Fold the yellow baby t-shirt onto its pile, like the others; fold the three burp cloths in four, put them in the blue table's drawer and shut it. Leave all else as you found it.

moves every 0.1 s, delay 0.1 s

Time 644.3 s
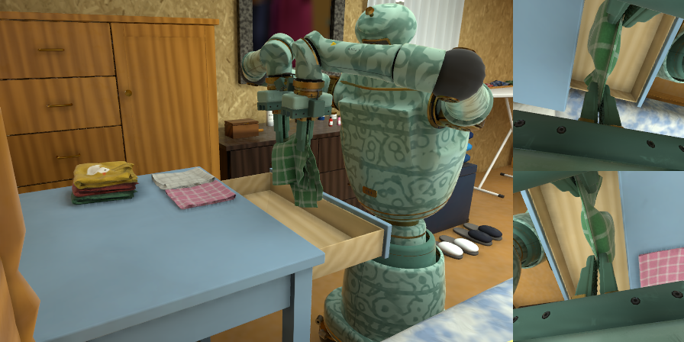C517 R514554491505600492414500449006e498513564 L526554470495600507586501550005e588510427

hold
hold
L501499500
hold
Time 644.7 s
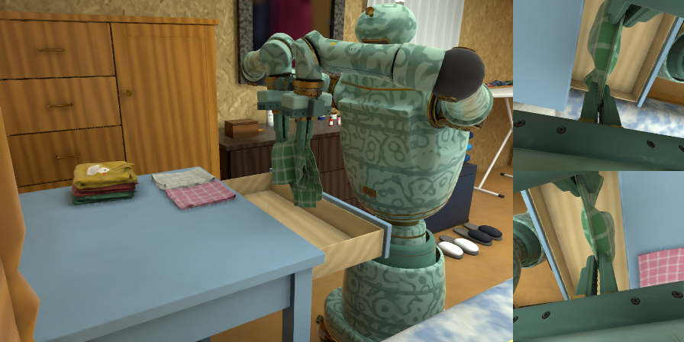C517 R514554491505600492414500449006e498513565 L526554470495600507586501550005e588510427

R500500501501501500500
hold
hold
R500500501500500501500
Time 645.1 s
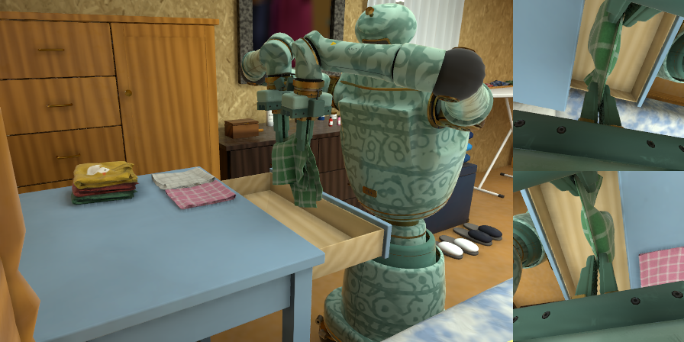C517 R514554491505600493413501450006e498513564 L526554470495600507586501550005e588510427

hold
R500500500 L500499500
R497501498500500501500 L497503498
R493503496499500502500 L493508496499500501500
